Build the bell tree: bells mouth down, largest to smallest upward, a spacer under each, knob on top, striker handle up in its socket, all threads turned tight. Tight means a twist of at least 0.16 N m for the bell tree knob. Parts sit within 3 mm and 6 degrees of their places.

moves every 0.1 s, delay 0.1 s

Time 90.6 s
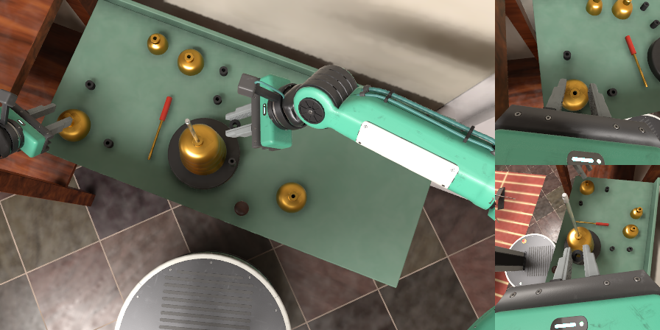C582 R488695295436577499499500600019e596630241 L395749313541577550577500437038e317652234

R471462498e484481512
R464474498e476484518
R464488498e475491519
R472498499e480497515
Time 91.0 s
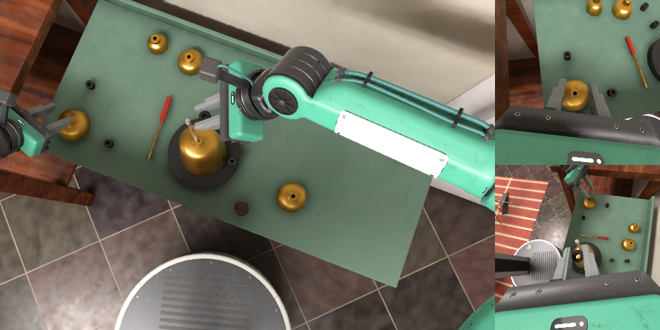C582 R475681294436577499499500600019e590621246 L395749313541577550577500437038e318651235

R485502499e488500509
R496500498
hold
hold
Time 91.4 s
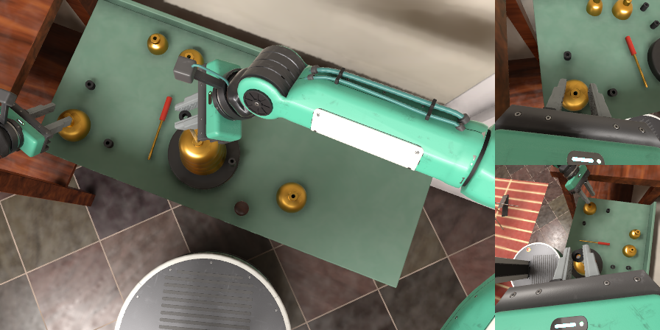C582 R469682294436577499499500600019e584619250 L395749313541577550577500437038e318651235

hold
hold
R501500499
hold
hold
